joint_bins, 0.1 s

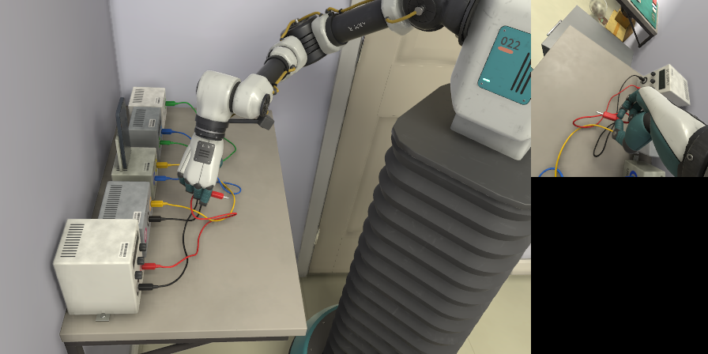R joints -12 55 116 53 -67 -12, 370 -398 104, -11 -19 -98, 84 51 -19, 0, tips 17 37 106, 19 52 108, 6 45 63, -10 43 56, -22 41 51. Torso joints 457. Base. Camera 867 131 786, -60 -46 -65, -66 74 9

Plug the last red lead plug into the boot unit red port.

128 110 132 91 117 159 1 128 128 128 128 128 127 128 128 128 128 128 128 128 128 128 128 128 128 128
